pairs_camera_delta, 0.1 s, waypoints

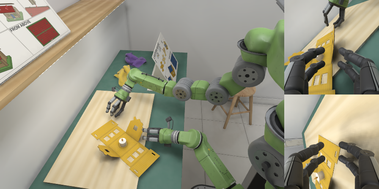R -174 108 1107, -52 86 -5, 34 25 91, 32, tips 18 -24 147, 18 24 147, -18 24 147, -18 -24 147. L 25 195 956, -80 1 59, 59 7 80, 30, tips 19 23 146, 18 -23 147, -18 -23 146, -18 23 147. Base. Camera 816, -5 -78 -62

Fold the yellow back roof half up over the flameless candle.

R: position x=-1 y=+0 z=+0 rotation rx=+0.2 ry=+0.1 rz=-0.3 grip=-1 thumb thumb_x=+0 thumb_y=+1 thumb_z=+0 index index_x=+0 index_y=+0 index_z=+0 middle middle_x=+0 middle_y=+0 middle_z=+0 ring ring_x=+0 ring_y=+0 ring_z=+0 | L: position x=-21 y=+0 z=+18 rotation rx=+0.3 ry=+0.5 rz=-0.2 thumb thumb_x=+0 thumb_y=+0 thumb_z=+0 index index_x=+0 index_y=+0 index_z=+0 middle middle_x=+0 middle_y=+0 middle_z=+0 ring ring_x=+0 ring_y=+0 ring_z=+0 | base forward=+1 left=+0 turn_left=+0.0
